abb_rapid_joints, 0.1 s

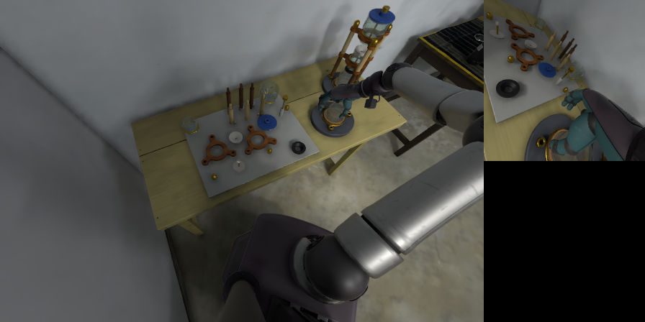R joints 32 59 44 72 1 55 -85, 631 36 125, 0 0 -100, 20 98 0, 69, tips 15 5 124, 24 89 125, 6 88 125, -10 40 66, -21 39 60. Torso joints 604. Camera 2 176 749, 42 16 -89, 36 -93 0
MoveAbsJ [31.8,58.7,43.7,71.5,0.7,54.8,-85.4], vmax, fine, tool0;
g_MoveTo 69.0;
Set_thumb [15.1,4.6,124.1];
Set_index [23.9,88.9,125.1];
Set_middle [6.2,88.2,124.9];
Set_ring [-9.9,40.1,65.8];
Set_little [-21.5,38.6,59.8];
Set_torso [603.9];

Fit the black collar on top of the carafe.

MoveAbsJ [34.5,55.3,45.5,85.5,1.2,46.3,-87.0], vmax, fine, tool0;
Set_thumb [15.1,4.4,124.1];
Set_index [23.8,89.2,125.1];
Set_middle [6.1,88.4,124.9];
Set_ring [-9.9,40.2,65.7];
Set_little [-21.2,38.6,59.8];
